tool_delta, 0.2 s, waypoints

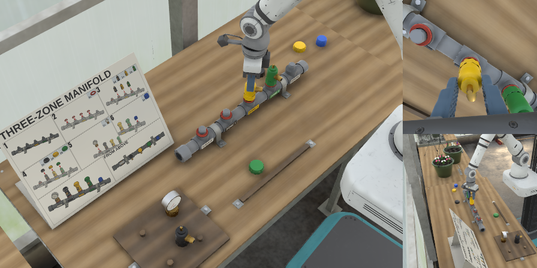R 141 1090 1038, 0 100 0, 14 0 99, 31. Base. Camera 1228, 0 79 61, 100 0 0

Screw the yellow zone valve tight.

R501500500500500559489 B500500500
